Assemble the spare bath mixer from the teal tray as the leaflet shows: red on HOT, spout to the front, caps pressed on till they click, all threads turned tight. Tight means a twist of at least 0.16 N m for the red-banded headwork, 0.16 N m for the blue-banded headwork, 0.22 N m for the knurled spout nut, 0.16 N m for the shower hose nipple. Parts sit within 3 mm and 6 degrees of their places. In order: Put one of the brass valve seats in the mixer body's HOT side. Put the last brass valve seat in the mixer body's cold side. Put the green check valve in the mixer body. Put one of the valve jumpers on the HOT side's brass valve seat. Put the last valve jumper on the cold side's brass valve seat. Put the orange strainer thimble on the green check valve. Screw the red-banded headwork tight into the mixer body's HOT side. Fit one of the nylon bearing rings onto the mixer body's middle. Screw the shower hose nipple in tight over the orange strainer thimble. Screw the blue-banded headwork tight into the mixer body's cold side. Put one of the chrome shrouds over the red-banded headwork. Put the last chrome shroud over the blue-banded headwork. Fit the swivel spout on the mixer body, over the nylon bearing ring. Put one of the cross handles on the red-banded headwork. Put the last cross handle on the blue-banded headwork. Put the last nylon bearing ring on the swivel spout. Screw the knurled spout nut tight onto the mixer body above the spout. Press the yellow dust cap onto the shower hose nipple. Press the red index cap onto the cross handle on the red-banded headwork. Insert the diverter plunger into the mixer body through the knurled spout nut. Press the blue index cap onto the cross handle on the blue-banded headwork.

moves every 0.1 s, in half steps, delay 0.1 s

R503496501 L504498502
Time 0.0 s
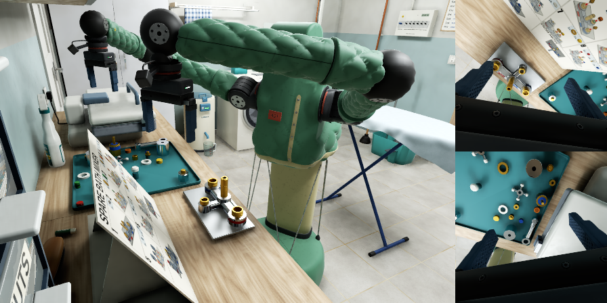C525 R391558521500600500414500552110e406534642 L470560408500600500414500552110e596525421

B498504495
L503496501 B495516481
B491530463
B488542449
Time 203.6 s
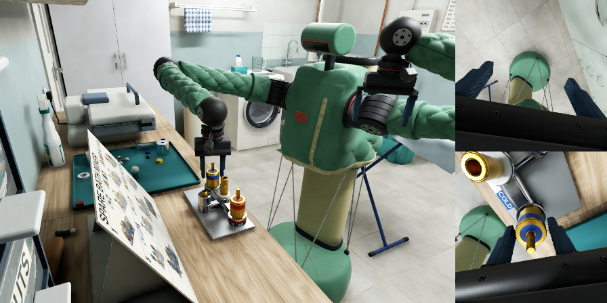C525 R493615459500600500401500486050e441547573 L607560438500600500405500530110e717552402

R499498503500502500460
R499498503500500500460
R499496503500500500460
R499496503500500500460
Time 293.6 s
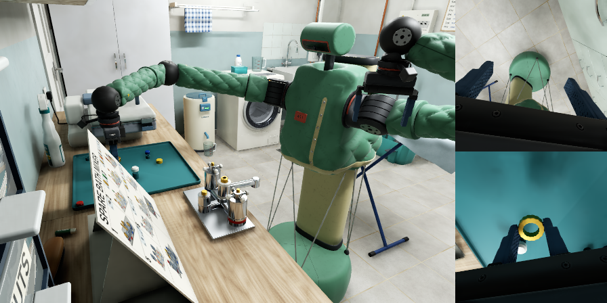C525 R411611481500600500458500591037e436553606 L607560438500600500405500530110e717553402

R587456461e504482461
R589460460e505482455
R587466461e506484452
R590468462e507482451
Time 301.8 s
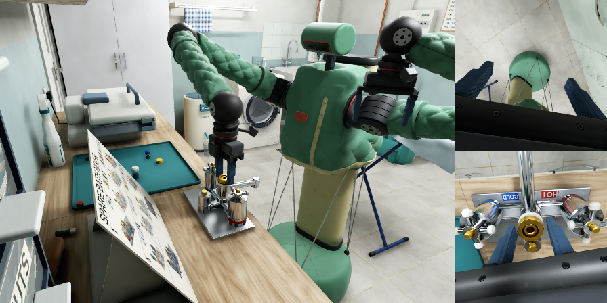C525 R503606438500600500572500431046e460517553 L607560438500600500405500530110e717552402

R499498503500396500500
R501496502500396500500
R502498503500394500500e483546493
R499496503500396500500
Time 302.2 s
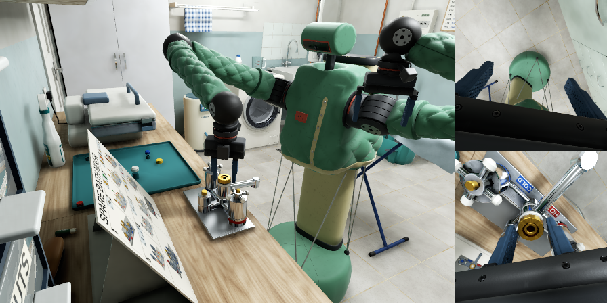C525 R503606438500600500600500502046e456525554 L607560438500600500405500530110e717552402

R499496503500394500500e487540492
R499498503499396498500
R501498504500392500500
R499496503500394500500e492536488
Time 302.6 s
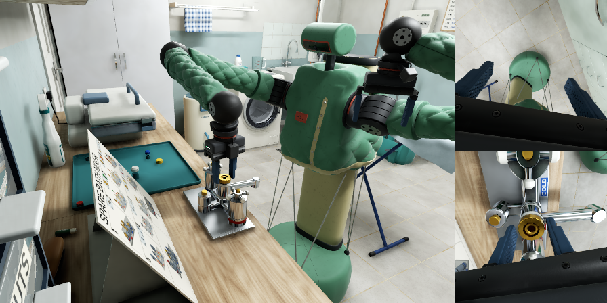C525 R502606439500600500568500573046e453533554 L607560438500600500405500530110e717552402

R501496502500394500500
R501498502500394500500
R501498504500394500500e494534487
R501496504500392500500
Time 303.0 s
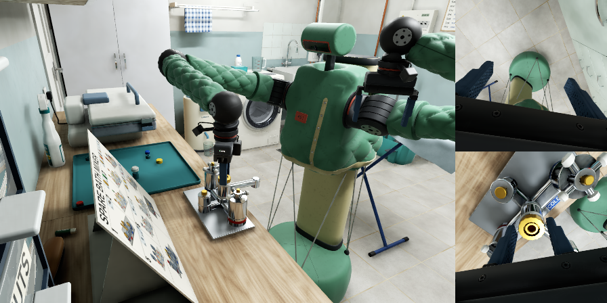C525 R503606439500600500494500600046e451539554 L607560437500600500405500530110e717552402

R501496502500396500500
R499498503500396500500e496532488
R499498503500392500500
R499496503500392500500
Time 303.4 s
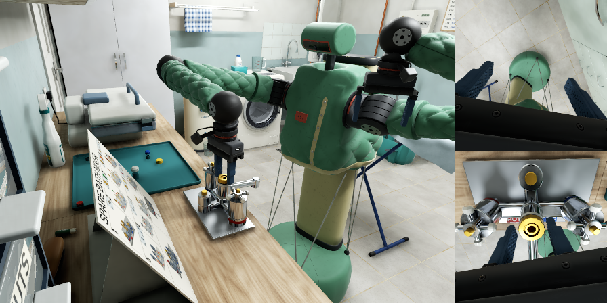C525 R502606438500600500425500566046e449544553 L607560438500600500405500530110e717552402

R502496503500392500500e498528490
R502498503500398500500
R501496502500418500500
R499498503500440500500
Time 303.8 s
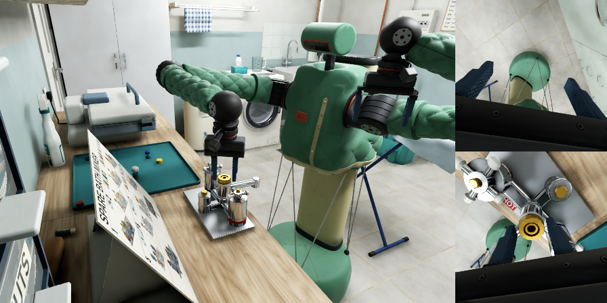C525 R503606438500600500400500498046e448549553 L607560438500600500405500530110e717552402

R499498503500470500500
R499496503500490500500
hold
hold
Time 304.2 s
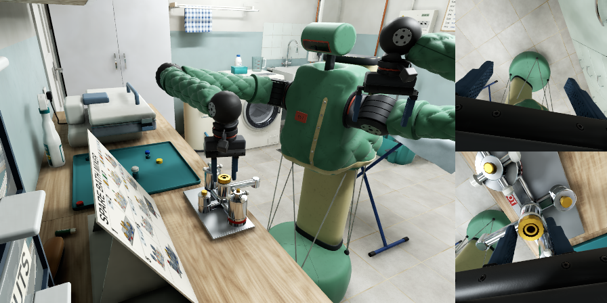C525 R502606438500600500401500484046e448550553 L607560438500600500405500530110e717552402

R502498503498502501460
R502498503498500501460
R499496503500500500462
hold
R501496504500504500500e504498492
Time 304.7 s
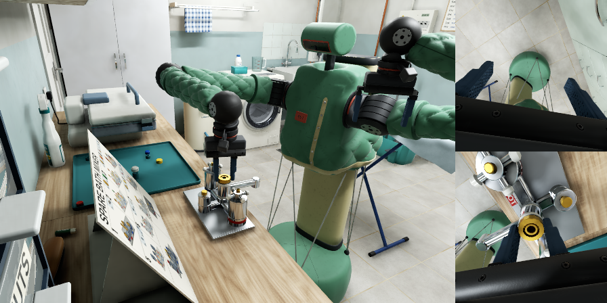C525 R503606438500600500401500484036e448550553 L606560438500600500405500530110e717552402

R501496504500522500500e506492491
R499496503500546500500
R501496502500572500500
R501496502500594500500
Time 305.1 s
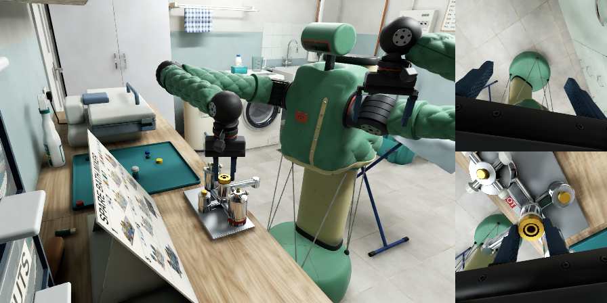C525 R503606438500600500400500509036e449548553 L607560438500600500405500530110e717552402

R501496502500602500500e507484493
R502496503498608501500
R502496503498608501500
R502496503500606500500e509484492
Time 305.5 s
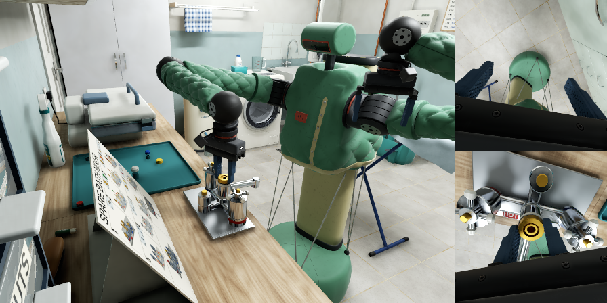C525 R502606439500600500436500576036e450543553 L606560438500600500405500530110e717552402

R502496503499604498500
R502496503499606498500e510478493
R501496502500604500500
R501496502500604500500
